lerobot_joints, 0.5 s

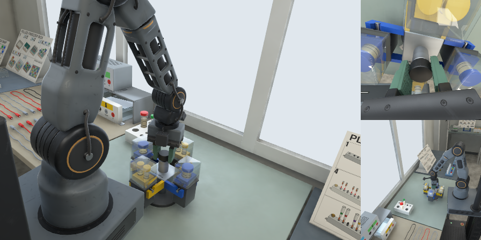R joints 15 8 141 0 31 -26, 333 -74 152, 0 0 -100, 19 -98 0, 34. Torso joints 589. Base. Camera -266 -369 591, 83 35 -43, 43 -90 9
{"j1.pos": 15.3, "j2.pos": 7.7, "j3.pos": 141.0, "j4.pos": 0.2, "j5.pos": 31.4, "j6.pos": -26.3, "grip.pos": 36, "t1.pos": 589.3, "forward.pos": 0.0, "left.pos": 0.0, "turn_left.pos": 0.0}

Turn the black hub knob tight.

{"j1.pos": 15.3, "j2.pos": 7.7, "j3.pos": 141.1, "j4.pos": 0.4, "j5.pos": 31.4, "j6.pos": 31.5, "grip.pos": 25, "t1.pos": 589.3, "forward.pos": 0.2, "left.pos": 0.0, "turn_left.pos": 0.0}
